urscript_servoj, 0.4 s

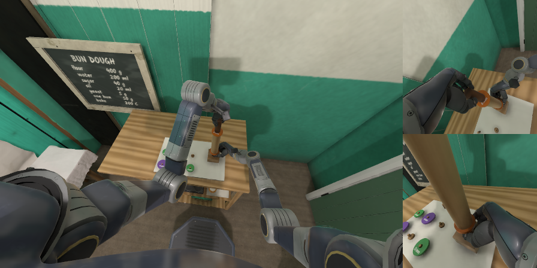R joints 2 21 -9 42 75 -44 -36, 528 -12 74, -13 73 -67, 98 18 0, 10, tips 15 30 124, 15 65 125, 6 45 63, -10 43 56, -22 42 51. L joints -26 38 8 91 7 -94 -18, 526 -9 359, 1 0 -100, -77 64 0, 21, tips 16 -29 124, 21 -64 125, 4 -65 125, -12 -60 122, -28 -61 109. Torso joints 769. Base. Head 8 54. Camera 106 10 840, 58 8 -81, 14 -99 0
servoj([0.0421, 0.3675, -0.1631, 0.7328, 1.3014, -0.7632, -0.6251]) # right
rq_move(227) # right
set_thumb([0.015, 0.030, 0.124]) # right
set_index([0.015, 0.065, 0.125]) # right
set_middle([0.006, 0.045, 0.063]) # right
set_ring([-0.010, 0.043, 0.056]) # right
set_little([-0.022, 0.042, 0.051]) # right
servoj([-0.4536, 0.6707, 0.1357, 1.5953, 0.1307, -1.6464, -0.3213]) # left
rq_move(200) # left
set_thumb([0.016, -0.029, 0.124]) # left
set_index([0.021, -0.064, 0.125]) # left
set_middle([0.004, -0.065, 0.125]) # left
set_ring([-0.012, -0.060, 0.122]) # left
set_little([-0.028, -0.061, 0.109]) # left
set_torso([0.769])
set_base([0.000, 0.000, 0.0000])
set_head([0.1412, 0.9423])

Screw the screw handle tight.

servoj([0.0423, 0.3680, -0.1637, 0.7334, 1.3007, -0.7642, -0.6241]) # right
rq_move(255) # right
set_thumb([0.019, 0.066, 0.107]) # right
set_index([0.023, 0.028, 0.105]) # right
set_ring([-0.011, 0.043, 0.056]) # right
servoj([-0.2764, 0.8690, 0.0937, 1.2282, 0.5843, -1.8739, -1.0927]) # left
rq_move(240) # left
set_thumb([0.015, -0.038, 0.122]) # left
set_index([0.021, -0.058, 0.124]) # left
set_middle([0.004, -0.062, 0.124]) # left
set_base([0.000, 0.000, 0.0002])
